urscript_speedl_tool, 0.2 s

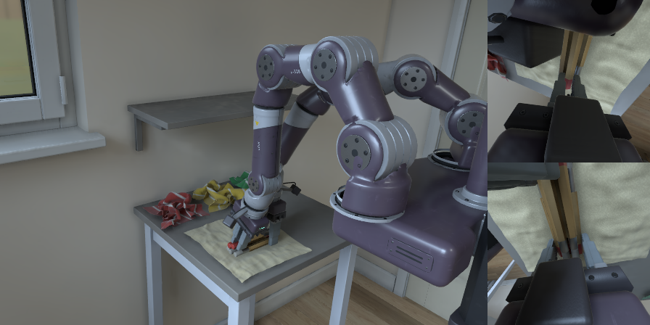R 94 611 1037, 0 100 0, -62 0 78, 50. L 16 587 960, -23 93 29, 58 37 -73, 16. Base. Camera 1407, 2 35 94, 100 -5 0

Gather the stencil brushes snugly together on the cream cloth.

speedl(in_tool([0.000, 0.000, 0.000, 0.00, 0.00, 0.00]), a=5) # right
rq_move(126) # right
speedl(in_tool([0.002, 0.001, 0.000, 0.00, 0.00, 0.00]), a=5) # left
rq_move(184) # left
set_base([0.000, 0.000, 0.00])
